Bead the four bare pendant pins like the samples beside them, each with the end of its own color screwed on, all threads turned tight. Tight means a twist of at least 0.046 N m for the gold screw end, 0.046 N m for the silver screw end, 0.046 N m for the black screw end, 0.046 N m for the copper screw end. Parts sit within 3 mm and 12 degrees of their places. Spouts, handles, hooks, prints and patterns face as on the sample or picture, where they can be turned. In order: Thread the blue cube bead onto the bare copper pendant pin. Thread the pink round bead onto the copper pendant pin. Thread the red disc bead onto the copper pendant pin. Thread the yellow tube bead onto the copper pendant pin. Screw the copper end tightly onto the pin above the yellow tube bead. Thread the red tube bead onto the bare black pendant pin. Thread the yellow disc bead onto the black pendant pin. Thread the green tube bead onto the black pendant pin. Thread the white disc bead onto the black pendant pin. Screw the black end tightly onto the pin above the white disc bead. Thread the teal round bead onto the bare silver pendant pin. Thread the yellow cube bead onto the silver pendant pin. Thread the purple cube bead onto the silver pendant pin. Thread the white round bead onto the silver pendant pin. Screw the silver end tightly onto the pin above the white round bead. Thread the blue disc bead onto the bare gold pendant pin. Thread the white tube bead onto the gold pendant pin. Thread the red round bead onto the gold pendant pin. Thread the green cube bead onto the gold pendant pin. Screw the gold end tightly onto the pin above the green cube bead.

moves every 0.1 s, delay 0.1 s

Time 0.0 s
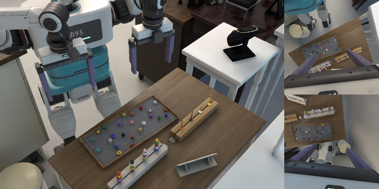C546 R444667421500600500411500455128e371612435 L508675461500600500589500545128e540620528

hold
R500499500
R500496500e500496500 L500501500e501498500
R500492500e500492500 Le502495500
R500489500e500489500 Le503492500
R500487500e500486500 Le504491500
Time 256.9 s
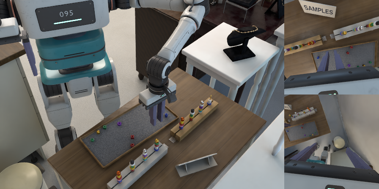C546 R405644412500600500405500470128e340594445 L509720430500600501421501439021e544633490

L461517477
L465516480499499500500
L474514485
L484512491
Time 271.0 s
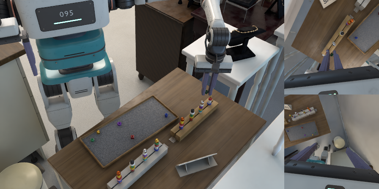C546 R405644412500600500405500470128e340594445 L567712463499600500400499506015e559639538

L505505501e500498499
L501501500e500497499
Le500499499
hold
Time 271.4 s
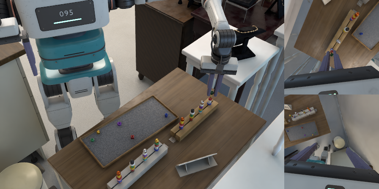C546 R405644412500600500405500470128e340594445 L569714464500600500400500510015e559639538

hold
L499502500
L499503500
L500505500
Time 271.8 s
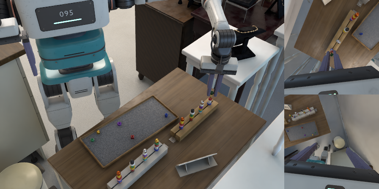C546 R405644412500600500405500470128e340594445 L569714464500600500400500510015e559639538

L500507499
L500508499
L500509500
L500508500
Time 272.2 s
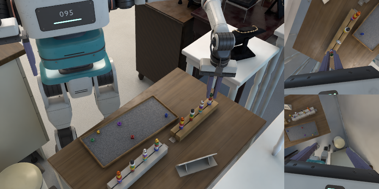C546 R405644412500600500405500470128e340594445 L569717464500600500400500510015e559640537

L500505500
hold
hold
L500500500
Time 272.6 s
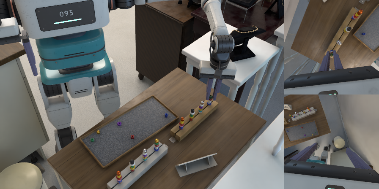C546 R405644412500600500405500470128e340594445 L569719464500600500400500510015e559640537

hold
L500500500500500500510
L500500500500500500507
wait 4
L500499500
L500494500
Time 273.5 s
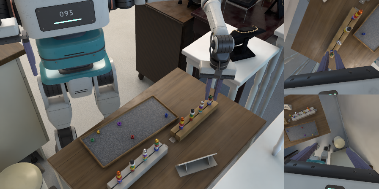C546 R405644412500600500405500470128e340594445 L569719464500600500400500510022e559640537

L499487500
L493481498
L484479496
L470483491500498500500
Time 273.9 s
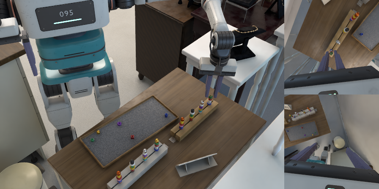C546 R405644412500600500405500470128e340594445 L567713463500600500400500510022e559639538

L457490488500495500500e499491487
L452497487500492500500
L451501486500491501500
L451505487500490501500
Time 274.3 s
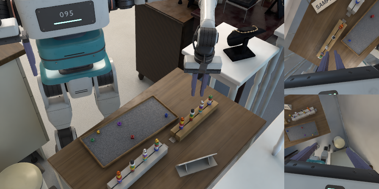C546 R405644412500600500405500470128e340594445 L548709458501600500400501501022e558635531

L451506487500490501500
L450507486500490501500
L451509487500489501500
L451509487500489500500e490493464
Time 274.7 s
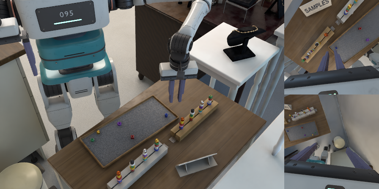C546 R405644412500600500405500470128e340594445 L526712452500600500401500485022e556633517

L452510487500490500500e487492462
L452510486499490501500
L452511486499489501500
L452511487500489501500
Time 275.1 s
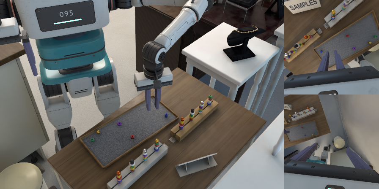C546 R405644412500600500405500470128e340594445 L504717445500600500405500469022e549631499

L452512487500490501500
L452512486499490500500e473502462
L453513487499490500500e469502463
L453513487500490501500e466505465
